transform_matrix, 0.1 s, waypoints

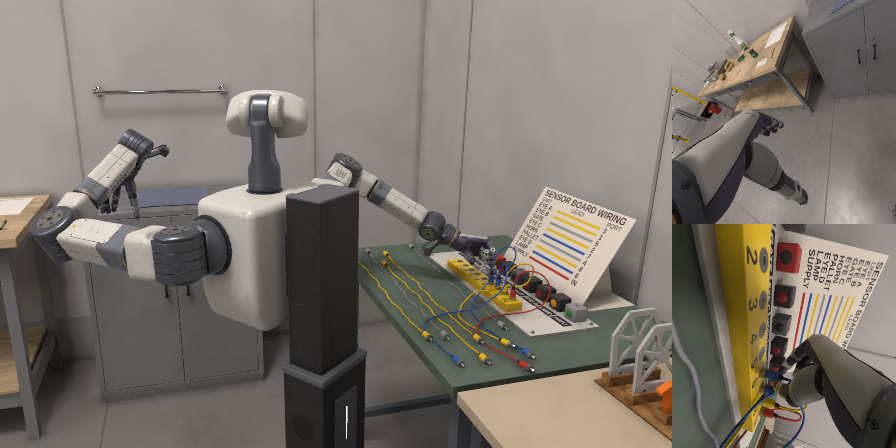R -204 -702 71, -78 30 -56, -36 -93 0, 3, tips 15 34 124, 16 60 125, 6 43 72, -10 40 63, -21 40 57. L 600 -9 279, 0 0 -100, -100 0 0, 96, tips 15 12 123, 21 -106 124, 4 -106 125, -13 -107 122, -28 -104 102. Base. Camera -800 889 710, 57 -77 -29, -80 -60 0
right matrix: 0.519 -0.359 -0.775 -0.204 -0.204 -0.933 0.296 -0.702 -0.830 0.005 -0.558 0.071; gripper: 0.003; thumb: 0.015 0.034 0.124; index: 0.016 0.060 0.125; middle: 0.006 0.043 0.072; ring: -0.010 0.040 0.063; little: -0.021 0.040 0.057
left matrix: 0.002 -1.000 0.000 0.600 -1.000 -0.002 0.000 -0.009 0.000 0.000 -1.000 0.279; gripper: 0.096; thumb: 0.015 0.012 0.123; index: 0.021 -0.106 0.124; middle: 0.004 -0.106 0.125; ring: -0.013 -0.107 0.122; little: -0.028 -0.104 0.102
base: 0.000 0.000 0.000

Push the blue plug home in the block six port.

right matrix: 0.523 -0.355 -0.775 -0.188 -0.196 -0.935 0.296 -0.708 -0.829 -0.003 -0.559 0.082; gripper: 0.012; thumb: 0.015 0.028 0.124; index: 0.015 0.066 0.125; middle: 0.006 0.043 0.074; ring: -0.010 0.040 0.065; little: -0.021 0.040 0.059
left matrix: 0.001 -1.000 -0.001 0.601 -1.000 -0.001 0.000 -0.009 0.000 0.001 -1.000 0.279
